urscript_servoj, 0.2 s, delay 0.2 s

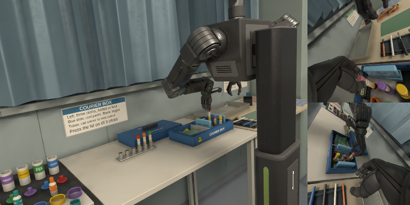R joints 30 111 -74 122 140 -21 -78, 301 -399 205, 0 1 -100, 70 72 0, 32, tips 13 17 105, 18 62 105, 4 62 105, -11 62 102, -23 63 92. L joints 54 -7 -92 82 29 -59 47, 386 -236 132, 0 -2 -100, -62 79 -1, 12, tips 13 -26 104, 17 -51 105, 3 -50 105, -11 -45 102, -23 -47 92. Torso joints 853. Base. Camera -464 921 473, 76 -63 -19, -65 -75 -10
servoj([0.5288, 1.9322, -1.2857, 2.1280, 2.4362, -0.3672, -1.3561]) # right
rq_move(153) # right
set_thumb([0.013, 0.017, 0.105]) # right
set_index([0.018, 0.062, 0.105]) # right
set_middle([0.004, 0.062, 0.105]) # right
set_ring([-0.011, 0.062, 0.102]) # right
set_little([-0.023, 0.063, 0.092]) # right
servoj([0.9444, -0.1220, -1.6052, 1.4328, 0.4975, -1.0317, 0.8137]) # left
rq_move(216) # left
set_thumb([0.013, -0.026, 0.104]) # left
set_index([0.017, -0.051, 0.105]) # left
set_middle([0.003, -0.050, 0.105]) # left
set_ring([-0.011, -0.045, 0.102]) # left
set_little([-0.023, -0.047, 0.092]) # left
set_torso([0.853])
set_base([0.000, 0.000, 0.0000])

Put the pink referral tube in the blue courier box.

set_thumb([0.013, 0.017, 0.104]) # right
servoj([0.9272, -0.1131, -1.6070, 1.4195, 0.4856, -0.9955, 0.8130]) # left
rq_move(255) # left
set_thumb([0.013, -0.035, 0.102]) # left
set_index([0.017, -0.044, 0.103]) # left
set_middle([0.003, -0.047, 0.104]) # left
set_ring([-0.011, -0.046, 0.102]) # left
set_base([0.000, 0.000, -0.0001])
